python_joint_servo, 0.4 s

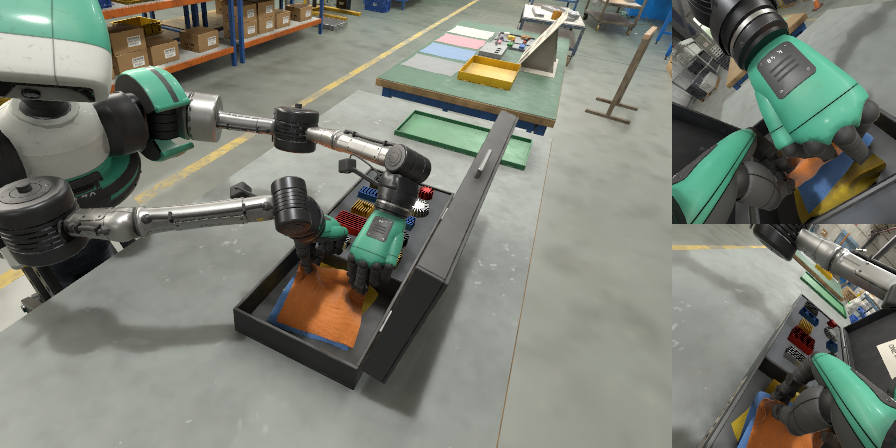R joints 113 -14 -87 36 123 -73 -56, 560 211 63, -1 0 -100, -24 97 1, 0, tips 14 35 125, 24 47 125, 8 50 126, -10 43 56, -22 41 51. L joints 103 42 -70 60 110 -84 -58, 657 233 63, 0 0 -100, -24 97 0, 0, tips 14 -37 124, 24 -50 126, 5 -49 125, -10 -43 56, -22 -41 51. Torso joints 118. Base. Camera 937 -229 588, -48 64 -60, 76 65 8
right.servo_j([1.975, -0.246, -1.520, 0.635, 2.138, -1.280, -0.979])
right.gripper.move(0.000)
right.move_thumb(0.014, 0.035, 0.125)
right.move_index(0.024, 0.047, 0.125)
right.move_middle(0.008, 0.050, 0.126)
right.move_ring(-0.010, 0.043, 0.056)
right.move_little(-0.022, 0.041, 0.051)
left.servo_j([1.801, 0.741, -1.223, 1.052, 1.922, -1.463, -1.015])
left.gripper.move(0.000)
left.move_thumb(0.014, -0.037, 0.124)
left.move_index(0.024, -0.050, 0.126)
left.move_middle(0.005, -0.049, 0.125)
left.move_ring(-0.010, -0.043, 0.056)
left.move_little(-0.022, -0.041, 0.051)
torso.move(0.118)
base.move(0.000, 0.000, 0.000)

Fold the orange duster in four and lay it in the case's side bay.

right.servo_j([1.954, -0.265, -1.524, 0.621, 2.126, -1.265, -0.984])
right.gripper.move(0.025)
right.move_thumb(0.015, 0.027, 0.124)
right.move_index(0.024, 0.068, 0.124)
right.move_middle(0.006, 0.067, 0.125)
right.move_ring(-0.010, 0.041, 0.066)
right.move_little(-0.022, 0.040, 0.056)
left.servo_j([1.782, 0.756, -1.223, 1.063, 1.915, -1.454, -1.029])
left.gripper.move(0.026)
left.move_thumb(0.015, -0.026, 0.124)
left.move_index(0.024, -0.068, 0.125)
left.move_middle(0.006, -0.068, 0.125)
left.move_ring(-0.010, -0.041, 0.065)
left.move_little(-0.021, -0.039, 0.058)
